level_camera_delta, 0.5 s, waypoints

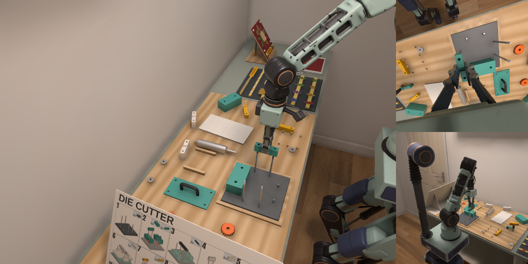R 208 664 685, 0 100 1, -42 1 -91, 17. Base. Camera 1657, -3 65 76, 100 4 0

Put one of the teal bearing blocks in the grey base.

R500511501499501499483 B500500500
